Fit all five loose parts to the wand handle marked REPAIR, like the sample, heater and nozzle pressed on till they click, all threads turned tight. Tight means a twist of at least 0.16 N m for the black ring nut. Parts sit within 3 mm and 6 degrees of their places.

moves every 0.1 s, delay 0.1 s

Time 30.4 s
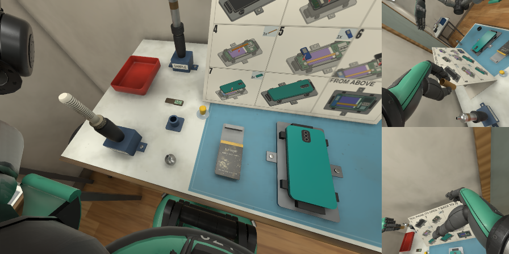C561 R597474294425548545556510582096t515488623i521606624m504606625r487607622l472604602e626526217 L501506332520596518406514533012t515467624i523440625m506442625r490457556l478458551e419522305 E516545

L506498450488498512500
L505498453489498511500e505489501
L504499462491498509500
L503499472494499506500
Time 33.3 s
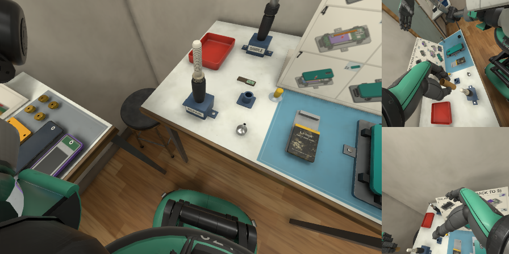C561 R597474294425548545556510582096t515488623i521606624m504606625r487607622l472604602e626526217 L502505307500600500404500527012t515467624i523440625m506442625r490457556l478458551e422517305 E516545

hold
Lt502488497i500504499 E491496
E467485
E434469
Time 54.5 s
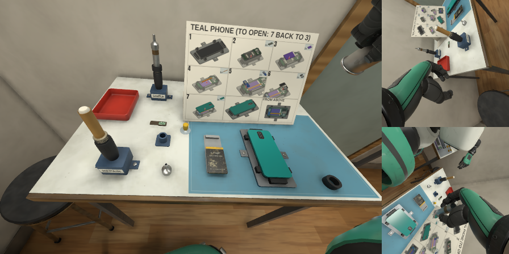C547 R544503285502590543403513478015t516532624i524562625m506562624r489543556l478542551e622516261 L406542284480591538412500453033t515477624i524430625m506429625r490460566l479461559e382518178 E484530

R428526527496469512500e451539574 Le500500501
R445524520496478509500e462533552 Le500500501
R463517513499488505500e472520534 Le500500501
R474513507500493502500e481513521 Le500500501
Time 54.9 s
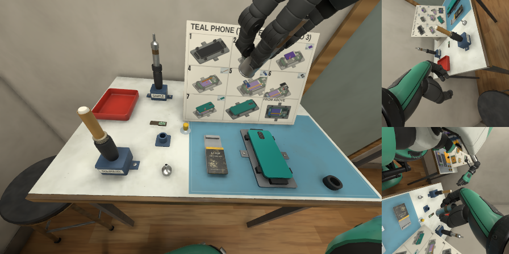C547 R520511293480591536415503447015t515532624i524562625m506562625r489543556l478542551e611521280 L406542284480591538412500453033t515477624i524430625m506429625r490460566l479461559e381519177 E484530

R485510504500497502500e489513512 Le500500501
R489508503500497502500e491512511 Le500500501
R492506503e493511508 Le500500501
R495504502e494511507 Le500500501
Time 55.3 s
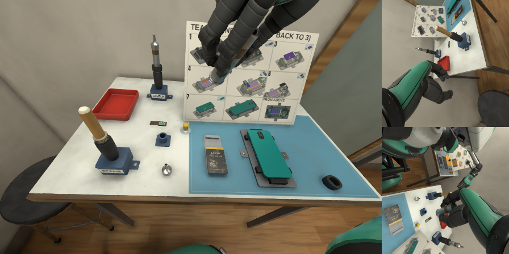C547 R514515295477591534418501442015t515532624i524562625m506562625r489543556l478542551e607521285 L406542285480591538412500453033t515477624i524430625m506429625r490460566l479461559e382519178 E484530

R498502500e495511506 Le500500501
R500501499e495511506 Le500500501
Re495511506 Le500500501
Re495511506 Le500500501
Re495511506 Le500500501
Re495511506 Le500500501
Re495511506 Le500500501
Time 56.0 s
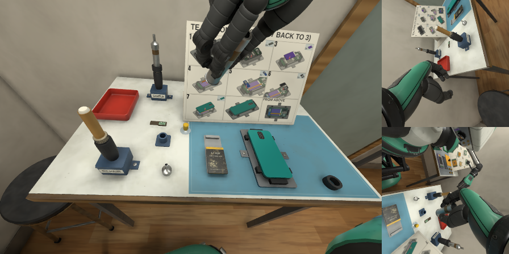C547 R513516295477591534418501442015t515532624i524562625m506562625r489543556l478542551e606521285 L406542285480591538412500453033t515477624i524430625m506429625r490460566l479461559e382519178 E484530

Re495511506 Le500500501
hold
hold
B500500501
B500500510
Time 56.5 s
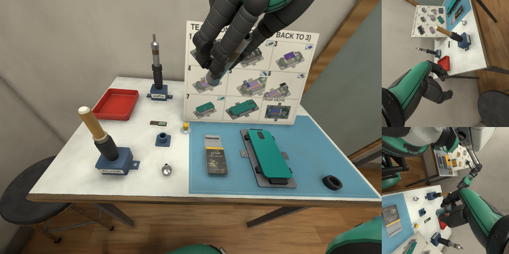C547 R513516295476591535418501442015t515532624i524562625m506562625r489543556l478542551e607522285 L406542285480591538412501453033t515477624i524430625m506429625r490460566l479461559e382519178 E484530

B500500526
B500500544
B500500558
B500500566
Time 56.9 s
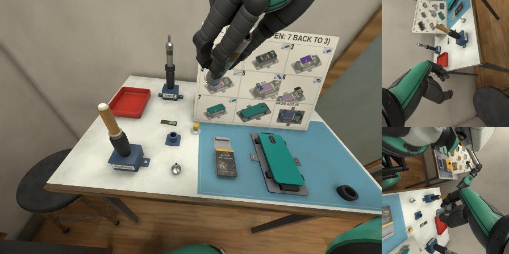C547 R513516295476591535418501442015t515532624i524562625m506562625r489543556l478542551e609522282 L406542284480591538412500453033t515477624i524430625m506429625r490460566l479461559e381519180 E484530

B500500569
B500500564
B500500554
B500500538
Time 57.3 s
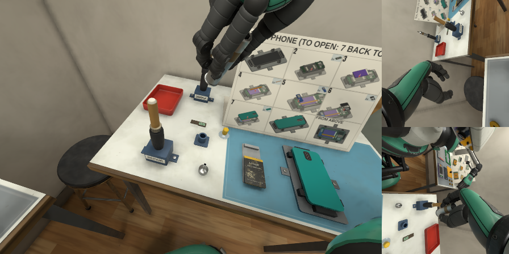C547 R513516295476591535418501442015t515532624i524562625m506562625r489543556l478542551e609522283 L406542284480591538412501453033t515477624i524430625m506429625r490460566l479461559e381519180 E484530

B500500519
hold
hold
hold
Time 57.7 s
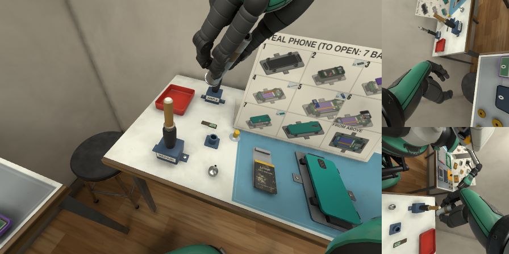C547 R513516295476591535418501442015t515532624i524562625m506562625r489543556l478542551e607522285 L406542285480591538412501453033t515477624i524430625m506429625r490460566l479461559e382519178 E484530

hold
R494501502498503501500e498495500
R488502505496507501500e497492501
R482503507492509499500e491488506
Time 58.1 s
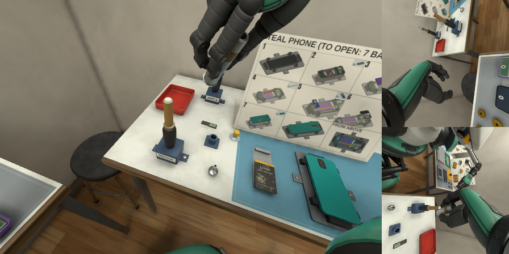C547 R511516296477591534417499445015t515532624i524562625m506562625r489543556l478542551e607521285 L406542284480591538412501453033t515477624i524430625m506429625r490460566l479461559e382519178 E484530

R480503508489510497500e487486509
R478504509487511495500e484484511
R479503509486512494500e483483511
R480503509486511494500e481483510 Le500500501
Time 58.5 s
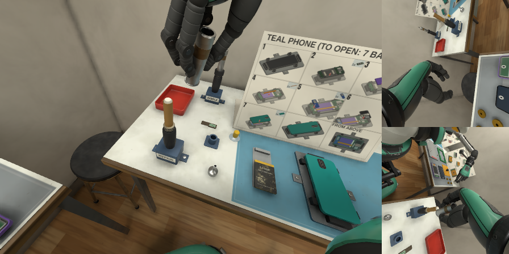C547 R504518299486597521409496458015t515532624i524562625m506562625r489543556l478542551e602516288 L406542285480591538412500453033t515477624i524430625m506429625r490460566l479461559e382519178 E484530

R481503508486511493500e481483508
R482507508488512494500e484483505
R483511507490512495500e488484502
R489513505494510497500i498493498m501497499e496488498
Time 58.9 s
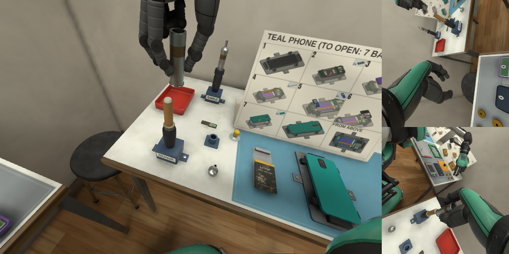C547 R496521302498600504404499473015t515532624i524562625m506562625r489543556l478542551e594509291 L406542284480591538412500453033t515477624i524430625m506429625r490460566l479461559e382519178 E484530

R495515502498507498500
R499511501
R500503500
R501500500500500501500
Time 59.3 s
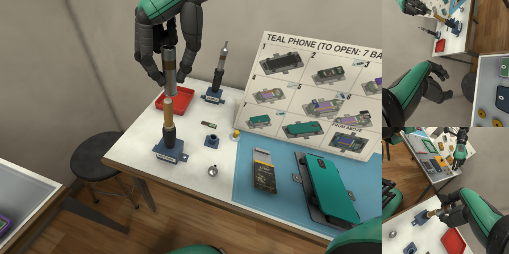C547 R494526302501600500402501481015t515532624i523562625m507563625r489543556l478542551e593506291 L406542285480591538412500453033t515477624i524430625m506429625r490460566l479461559e382519178 E484530

R500499499
hold
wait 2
R498503498499500500500
R496507496498500501500
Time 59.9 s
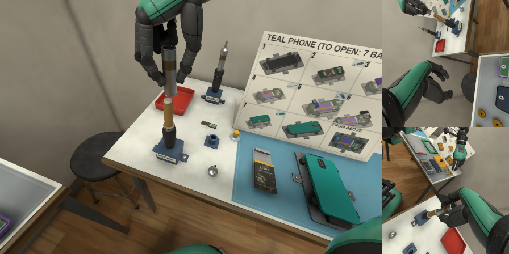C547 R494526302500600500402500481015t515532624i523562625m507563625r489543556l478542551e594506291 L406542285480591538412501453033t515477624i524430625m506429625r490460566l479461559e382519178 E484530

hold
R499502499
hold
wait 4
R498501499501500496500
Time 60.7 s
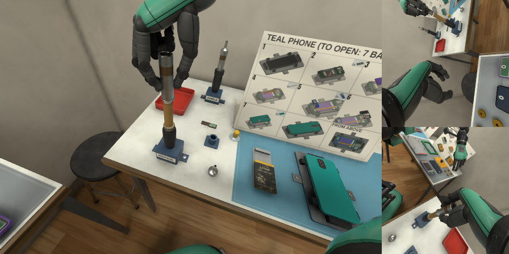C547 R493528301499600498402499481015t515532624i523562625m507563625r489543556l478542551e594507291 L406542285480591538412501453033t515477624i524430625m506429625r490460566l479461559e382519178 E484530

R496502499502500492500
R494503499502500490500
R495504500502500491500
R498504500501500494500
